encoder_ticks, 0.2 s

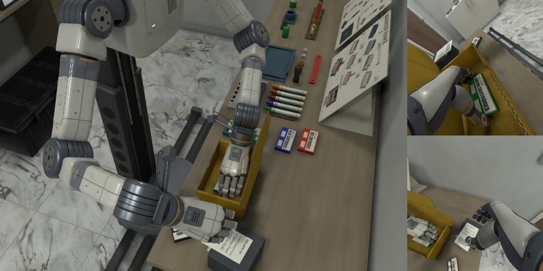R joints 15 43 16 92 77 -87 -2, 519 -398 259, -9 52 -85, 98 17 0, 50, tips 15 15 124, 21 79 125, 4 79 125, -12 80 122, -27 82 109. L joints 43 7 -80 76 53 -46 -15, 437 -149 19, 1 0 -100, -18 98 0, 96, tips 16 20 119, 21 -102 125, 4 -102 126, -13 -95 122, -28 -96 106. Torso joints 818. Base. Camera 720 -780 986, -34 58 -74, 86 51 0
2218,2535,2230,3095,2924,1060,2023,50,15,15,124,21,79,125,4,79,125,-12,80,122,-27,82,109,2539,2124,1139,2917,2650,1524,1873,96,16,20,119,21,-102,125,4,-102,126,-13,-95,122,-28,-96,106,818,0,0,2048

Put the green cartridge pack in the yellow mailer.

2218,2535,2230,3095,2923,1060,2023,50,15,14,124,21,80,125,4,79,125,-12,80,122,-28,82,109,2556,2135,1150,2965,2645,1486,1903,96,16,21,119,22,-107,124,4,-108,125,-13,-103,121,-28,-102,103,818,0,0,2048
